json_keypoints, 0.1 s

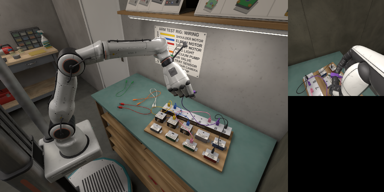R 686 -287 279, 46 -26 -85, -52 -85 -2, 0, tips 25 51 155, 26 79 156, 9 64 89, -14 61 79, -31 59 72. Base. Camera 191 -675 731, 38 70 -60, 85 -52 -7
{"arm": {"points": [630.9, -255.1, 380.7, 691.7, -278.3, 279.3, 681.3, -295.4, 279.0], "thumb": [25.0, 51.3, 154.7], "index": [26.0, 79.0, 156.1], "middle": [9.1, 64.1, 89.1], "ring": [-14.3, 61.1, 79.5], "little": [-31.4, 59.2, 71.9]}, "base": [0.0, 0.0, 0.000]}

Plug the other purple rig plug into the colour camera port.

{"arm": {"points": [604.1, -261.8, 371.4, 654.6, -300.9, 269.2, 639.7, -314.3, 269.0], "thumb": [27.8, 72.3, 143.6], "index": [30.3, 60.0, 144.2], "middle": [9.1, 64.1, 89.2], "ring": [-14.5, 61.2, 79.4], "little": [-30.8, 59.2, 72.0]}, "base": [-0.1, 0.1, 0.000]}
